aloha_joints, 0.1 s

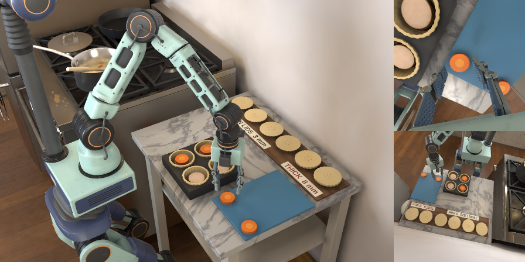R joints 2 31 -47 118 32 45 70, 345 -278 871, 0 0 -100, 65 -76 0, 58. Torso joints 307. Base. Camera -293 -1140 1941, 41 67 -62, 83 -55 -4
[0.044, 0.540, -0.824, 2.055, 0.565, 0.784, 1.219, 0.42, 0.307, 0.000, 0.000, 0.000]

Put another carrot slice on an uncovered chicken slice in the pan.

[0.059, 0.557, -0.809, 2.057, 0.582, 0.763, 1.204, 0.42, 0.308, 0.000, 0.000, 0.000]
